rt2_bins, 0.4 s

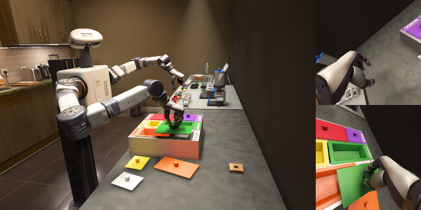R 580 -172 927, 0 0 -100, 71 70 0, 11, tips 15 32 124, 25 58 126, 6 58 125, -10 43 56, -22 41 51. L 521 359 993, 0 0 -100, -100 1 0, 29, tips 11 -14 124, 21 -72 125, 6 -44 74, -9 -40 66, -22 -39 60. Base. Camera 760 -1043 1282, -26 92 -27, 96 26 -6

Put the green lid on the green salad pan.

0 124 204 141 128 128 128 255 128 128 128 128 128 128 128 128 128 128 128 128 128 128 128 128 128 128 128 128 128 178 128 128 128 128 128 128 128 128 128 128 128 128 128 128 128 128 128 128
